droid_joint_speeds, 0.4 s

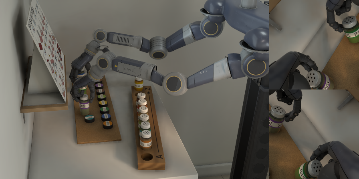R joints 30 61 -37 49 50 -69 -29, 686 -290 944, 0 0 -100, 91 42 0, 43, tips 15 18 124, 24 75 125, 7 75 125, -10 40 66, -21 39 59. L joints -21 70 -27 27 21 -57 7, 688 -110 944, 0 0 -100, -90 44 0, 43, tips 15 -17 124, 24 -75 125, 6 -75 125, -10 -40 66, -21 -39 60. Torso joints 612. Base. Camera 759 1364 1772, -17 -87 -47, -98 18 3

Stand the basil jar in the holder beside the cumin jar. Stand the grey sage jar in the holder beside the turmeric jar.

[-0.01, -0.01, 0.00, -0.03, 0.00, 0.03, -0.02, 0.76, 0.000, 0.014, -0.002, 0.000, -0.009, 0.000, 0.000, -0.009, -0.002, 0.000, 0.000, 0.000, 0.000, 0.000, 0.000, -0.01, -0.01, 0.00, -0.04, 0.00, 0.04, -0.01, 0.76, 0.000, -0.002, 0.000, 0.000, 0.004, 0.000, 0.000, 0.004, 0.000, 0.000, 0.000, 0.000, 0.000, 0.000, 0.000, 0.000, 0.000, 0.000, 0.000]
